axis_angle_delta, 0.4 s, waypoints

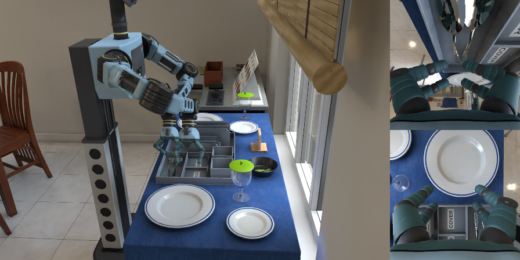R 349 -256 896, 0 -49 -87, -100 1 0, 72, tips 19 -45 130, 19 43 129, -19 43 129, -19 -43 129. L 239 -117 836, 0 -49 -87, 100 0 0, 21, tips 19 19 109, 19 -18 109, -19 -18 109, -19 19 109. Base. Camera 523 -1453 1591, -11 90 -42, 99 10 -4

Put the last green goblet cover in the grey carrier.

right rotation: -1.00 0.01 0.04 0.1; gripper: 11.2; thumb: 0.0 -2.1 0.1; index: 0.0 2.3 0.2; middle: 0.0 2.3 0.2; ring: 0.0 -2.3 0.2
left thumb: 0.0 -0.1 0.0; index: 0.0 0.0 0.0; middle: 0.0 0.0 0.1; ring: 0.0 0.0 0.0
